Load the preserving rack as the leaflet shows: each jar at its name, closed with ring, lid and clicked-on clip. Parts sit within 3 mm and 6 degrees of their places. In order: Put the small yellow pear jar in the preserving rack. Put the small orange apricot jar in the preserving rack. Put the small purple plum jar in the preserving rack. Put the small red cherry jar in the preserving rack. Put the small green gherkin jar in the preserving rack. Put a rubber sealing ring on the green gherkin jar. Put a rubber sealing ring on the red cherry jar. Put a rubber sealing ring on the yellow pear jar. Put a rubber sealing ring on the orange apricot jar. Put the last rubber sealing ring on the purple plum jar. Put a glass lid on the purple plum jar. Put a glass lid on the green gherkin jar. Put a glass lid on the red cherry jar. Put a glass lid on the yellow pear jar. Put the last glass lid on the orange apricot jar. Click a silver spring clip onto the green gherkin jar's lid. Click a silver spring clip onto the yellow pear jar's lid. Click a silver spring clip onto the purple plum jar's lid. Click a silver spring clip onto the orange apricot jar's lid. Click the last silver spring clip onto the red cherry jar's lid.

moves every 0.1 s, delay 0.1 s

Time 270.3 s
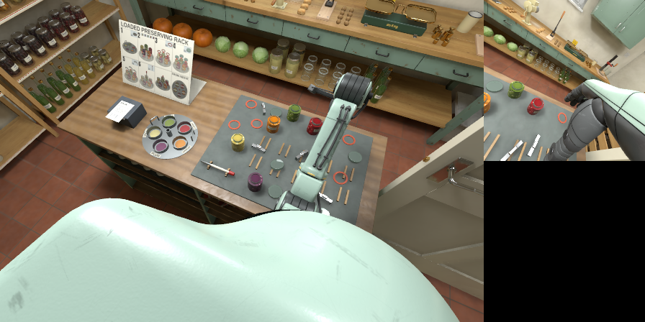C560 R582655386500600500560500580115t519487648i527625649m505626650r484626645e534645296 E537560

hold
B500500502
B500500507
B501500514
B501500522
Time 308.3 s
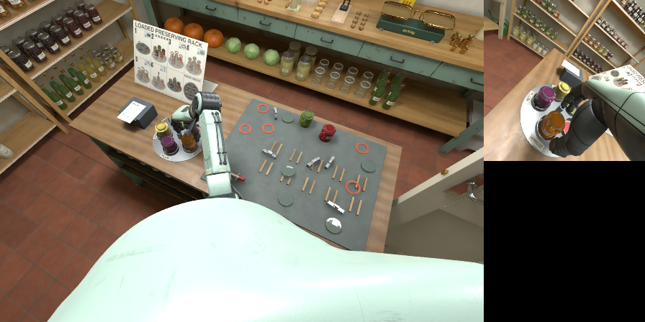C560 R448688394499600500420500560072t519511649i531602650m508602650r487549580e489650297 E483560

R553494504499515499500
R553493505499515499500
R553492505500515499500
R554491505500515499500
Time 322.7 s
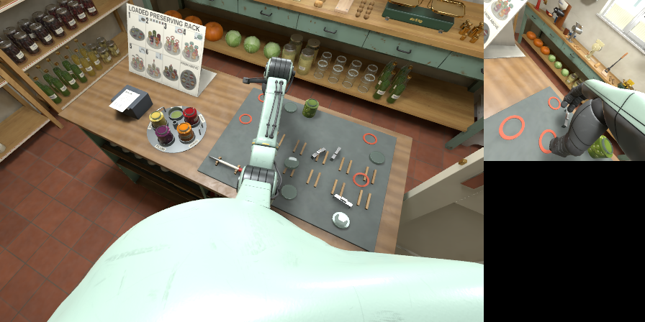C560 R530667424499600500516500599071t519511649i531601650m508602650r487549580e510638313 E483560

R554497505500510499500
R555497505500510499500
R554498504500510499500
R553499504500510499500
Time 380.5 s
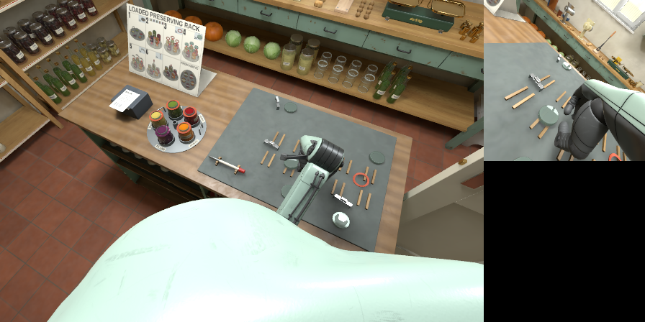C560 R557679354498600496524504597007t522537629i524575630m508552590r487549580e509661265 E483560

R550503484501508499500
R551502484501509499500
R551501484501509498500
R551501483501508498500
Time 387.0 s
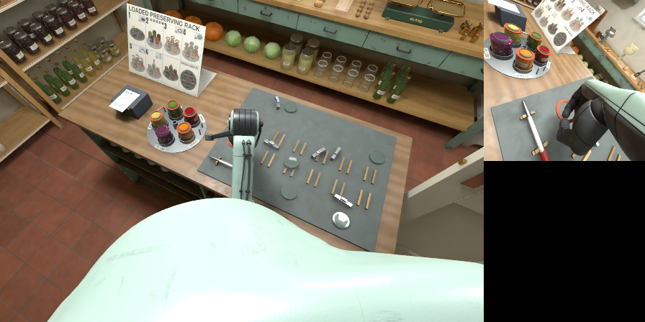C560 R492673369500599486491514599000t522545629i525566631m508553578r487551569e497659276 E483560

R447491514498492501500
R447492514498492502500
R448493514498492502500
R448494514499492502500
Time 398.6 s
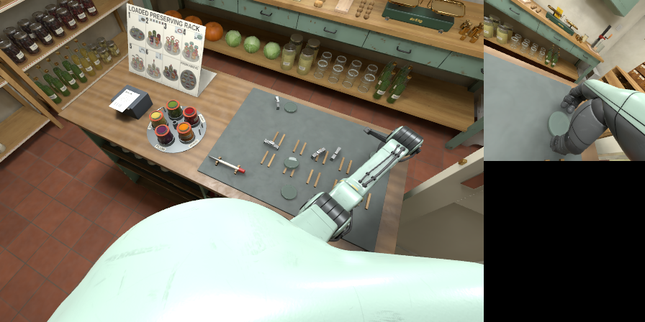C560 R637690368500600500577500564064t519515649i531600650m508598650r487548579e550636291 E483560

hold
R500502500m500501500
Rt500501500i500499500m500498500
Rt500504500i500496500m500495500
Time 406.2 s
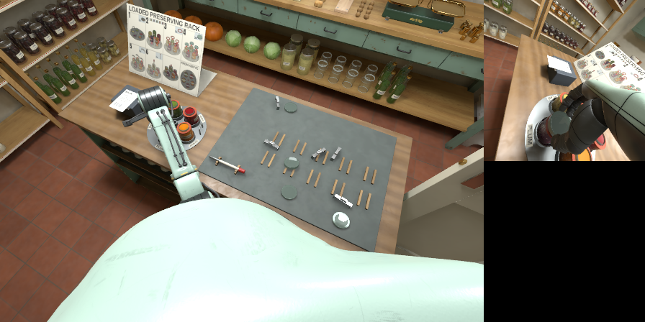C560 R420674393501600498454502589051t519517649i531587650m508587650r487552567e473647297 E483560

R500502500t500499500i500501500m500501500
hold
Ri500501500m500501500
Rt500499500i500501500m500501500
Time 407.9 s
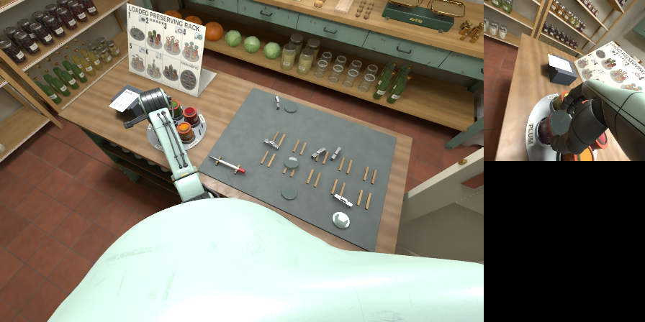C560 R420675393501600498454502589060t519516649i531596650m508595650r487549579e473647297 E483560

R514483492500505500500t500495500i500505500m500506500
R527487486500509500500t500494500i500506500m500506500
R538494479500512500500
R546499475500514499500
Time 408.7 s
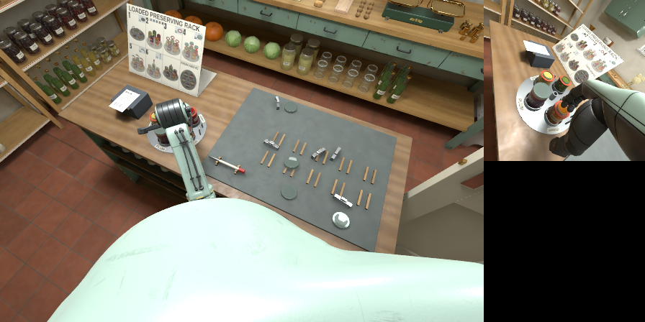C560 R447668379500600499482501598072t519511649i531602650m508601650r487549579e483656282 E483560

R549503474499514499500
R549504474499515499500
R548505474499515499500
R548505475499515499500
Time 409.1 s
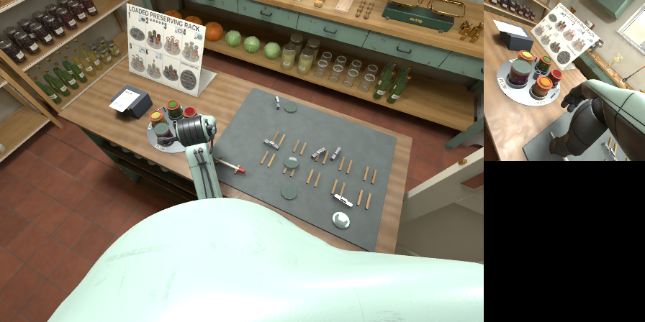C560 R468669367500600499504501600072t519511649i531602650m508601650r487549579e490661269 E483560

R549504474499515499500
R549504474500515499500
R548505474500515499500
R548505474499515499500
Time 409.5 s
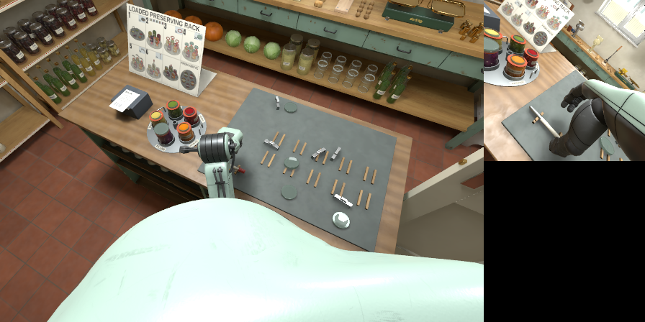C560 R486671358499600499523501597072t519511649i531602650m508601650r487549579e495663256 E483560

R549505474499515499500
R549505474500515499500
R549505474500515499500
R549505474499515499500
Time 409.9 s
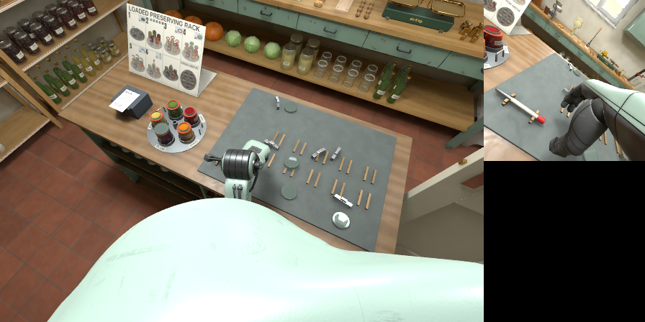C560 R510673345499600500547501588072t519511649i531602650m508601650r487549579e496663245 E483560

R548505474499515499500
R548505474500515498500
R549504474500515498500
R549504473499515499500
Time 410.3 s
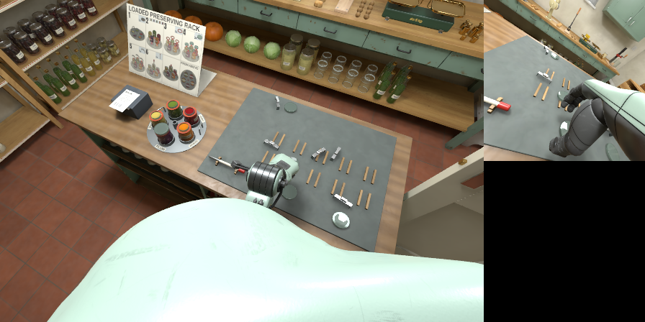C560 R531675334499600500565501576072t519511649i531602650m508601650r487549579e493662238 E483560

R549503474499515499500
R549503474500515498500
R549503474500515498500
R549503474499516499500
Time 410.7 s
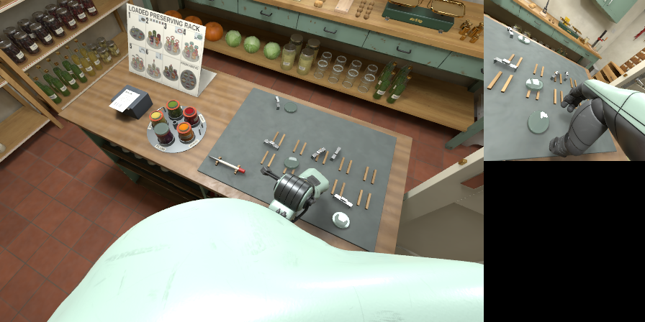C560 R552676322499600500580501560072t519511649i531602650m508601650r487549579e490662239 E483560

R549502474499516499500
R548501475499515499500
R544502477500513499500
R537504480500512499500
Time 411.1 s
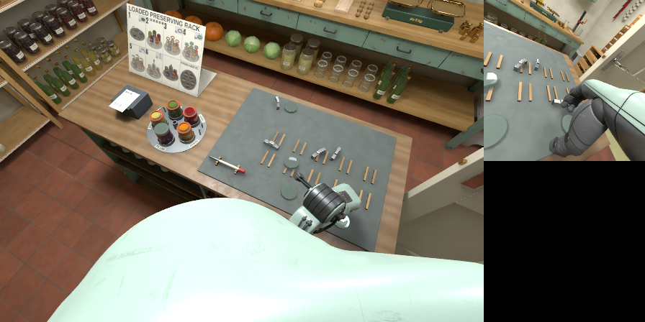C560 R573677311499600500592501540072t519511649i531602650m508601650r487549579e493663245 E483560

R526508486499509498500
R515511492499506498500
R507509497
hold
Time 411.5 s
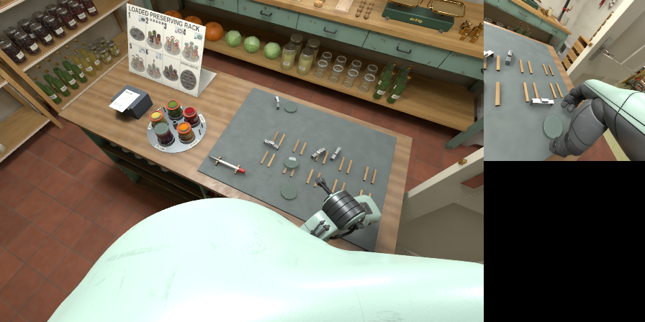C560 R585680305500600501596500527072t519511649i531602650m508602650r487549579e495663247 E483560

hold
hold
R501507501t500503500i500498500m500497500
R502514502i500497500
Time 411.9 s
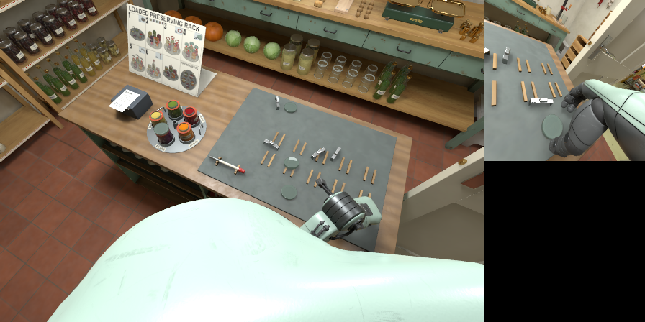C560 R586681304500600500596500527072t519511649i531602650m508601650r487549579e495663247 E483560

R502519502t500501500i500501500m500499500
R501520501t500505500i500499500m500498500r500500499
R500517500500500500500t500501500m500499500r500500501
R500511500t500501500i500500499
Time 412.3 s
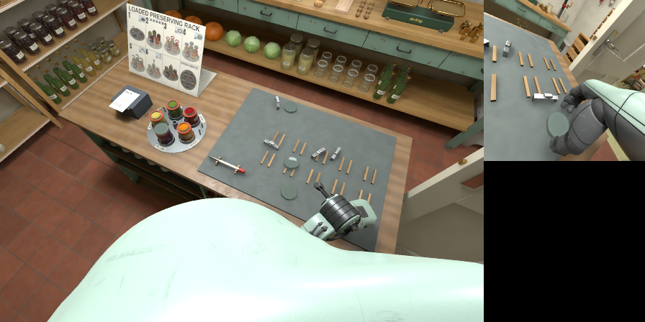C560 R586689305500600500596500527066t519515649i531601650m508599650r487549579e493663246 E483560

R500506500t500498500i500498500r500500501
Ri500499500m500501500
Rt500501500m500498500
Rt500504500i500496500m500495500
Ri500495500
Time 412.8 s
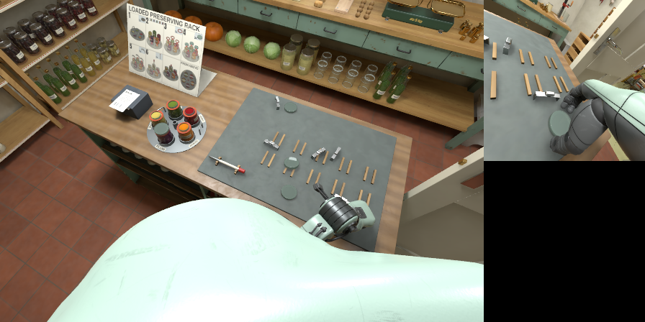C560 R587691305500600500596500527065t519514649i530599650m508597650r487549580e493663246 E483560

Rm500495500
Rt500504500i500495500m500495500
Rt500505500i500495500m500495500
Ri500495500m500495500
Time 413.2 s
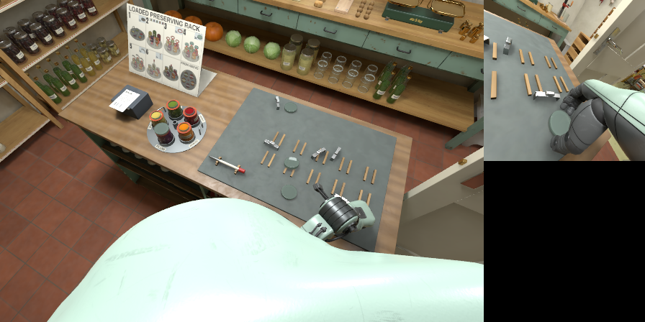C560 R587691305500600500596500527058t519515649i531595650m508591650r487549580e493663245 E483560

Ri500494500m500495500
Rt501500500i500494500m500501500
Ri500494500m500501500
Ri500494500
Rt500501500i500493500
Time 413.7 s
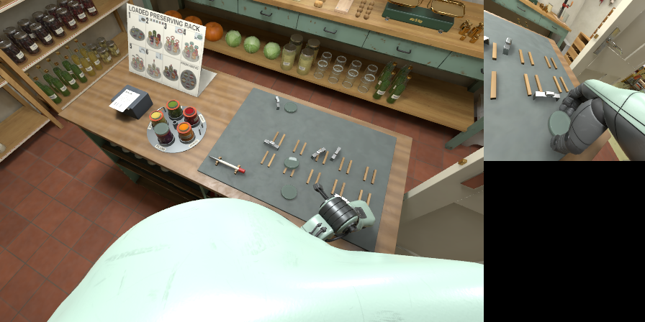C560 R587691305500600500596500527054t519515649i531589651m508589650r487549580e493663245 E483560

Rt500504499i500497499m500499499
Rt501509499i499496499m500497499r500500498
Rt501513499i499494499m500495499r500500496
Rt501514499i499493499m500495499
Ri499492498m500494499r500500496
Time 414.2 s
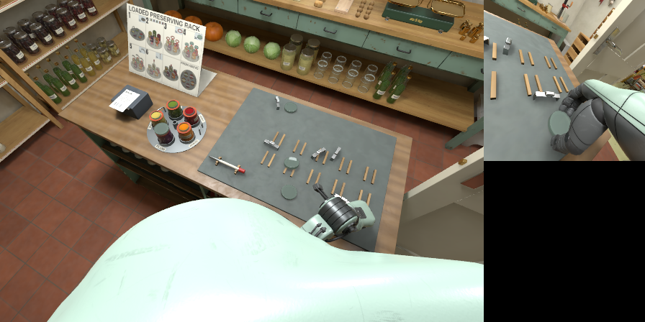C560 R587691305501600500596499527051t519517649i531588650m508588649r487549577e493663245 E483560

Rt501513499i499491498r500500497
Rr500500497
Rr500500497
hold
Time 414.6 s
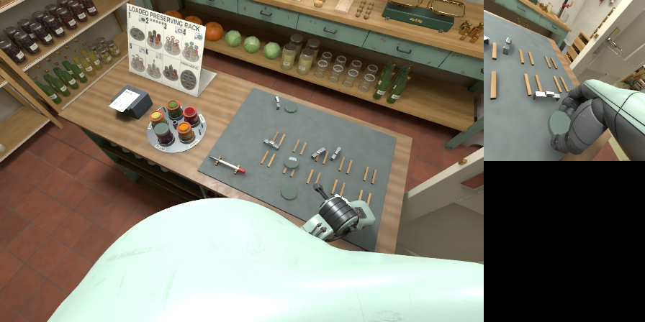C560 R587691305500600500596500527050t519517649i531587650m508587649r487549573e493663245 E483560

R499500500r500501497
R497493502500499500500
R494485505500497500500r500501497
R485482512500494500500
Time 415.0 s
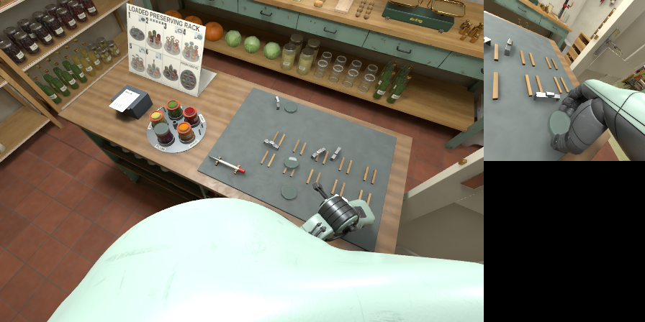C560 R586689306500600500596500528051t519517649i531587650m508587650r487550570e493663245 E483560

R474486520500491500500i499492499r500501498
R464492527500489500500
R458496531500488501500
R456498533500487501500
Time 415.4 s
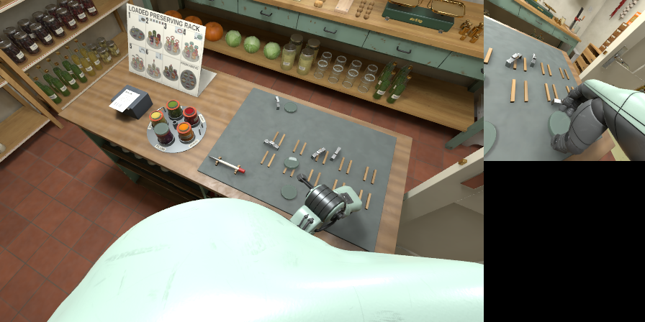C560 R573684315501600500591499541051t519517649i531587650m508587650r487551568e492663244 E483560

R456499533500487501500
R456497533500487501500
R456496534501487501500
R456495534501487502500
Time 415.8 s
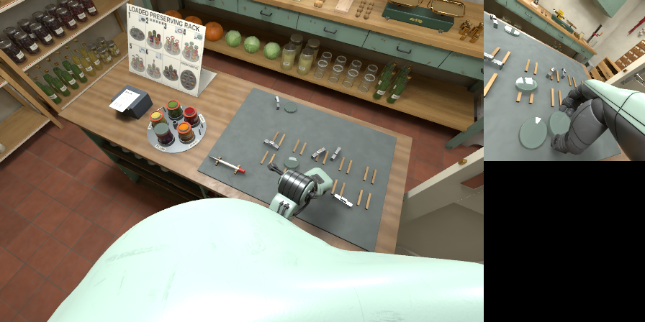C560 R554683330501600499582500558051t519517649i531587650m508587650r487551568e492663242 E483560

R456494534501487502500
R457493533500486501500
R456493533500486501500
R456493534501487502500
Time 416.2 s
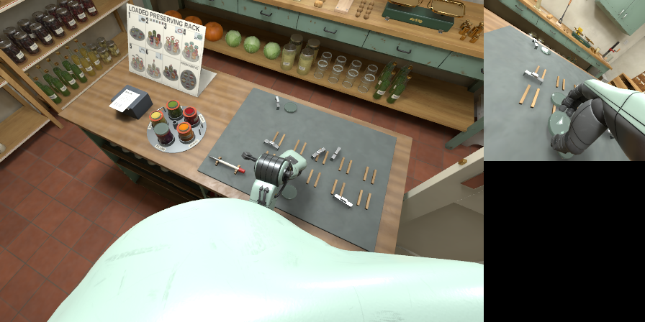C560 R535680344501600499569500573051t519517649i531587650m508587650r487551568e496663246 E483560

R456492534501487502500
R457491534500487501500
R457491533500487501500
R457491533500487502500
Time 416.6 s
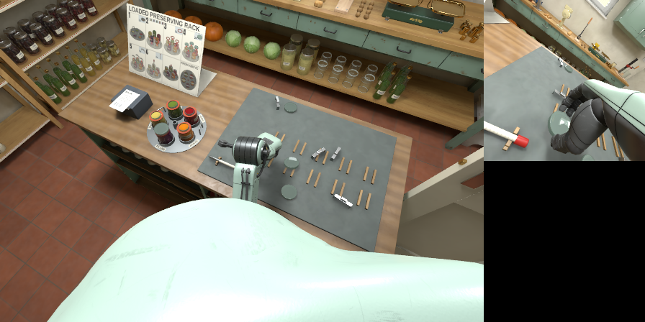C560 R518677357501600499555500583051t519517649i531587650m508587650r487551568e497663256 E483560

R456490533500487502500
R456490534501487501500
R457491534501487501500
R457491533500487501500
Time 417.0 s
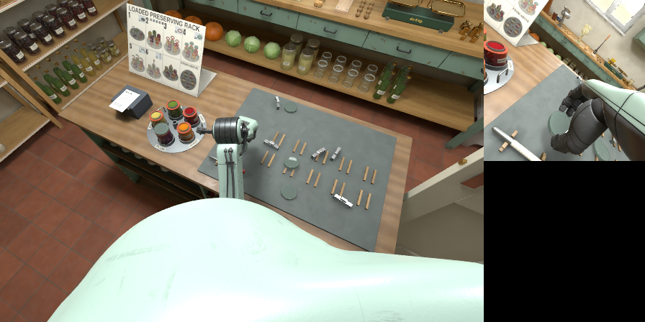C560 R497673373500600499536501593051t519517649i531587650m508587650r487551568e495661269 E483560

R456490533500486501500
R456491534501487501500
R457491534501487501500
R457492533501487501500
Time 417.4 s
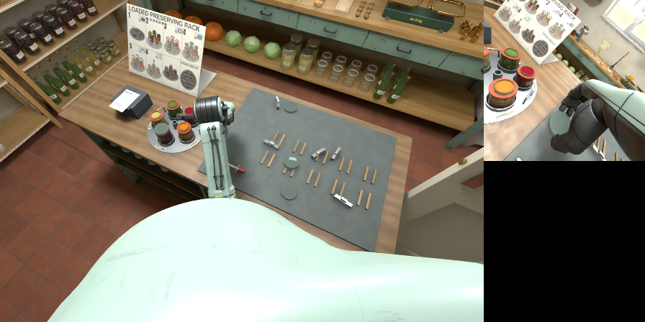C560 R478669388500600499517501599051t519517649i531587650m508587650r487551568e491656284 E483560

R457492533501487501500
R456493534501487501500
R456493534501487501500
R456494534501487501500
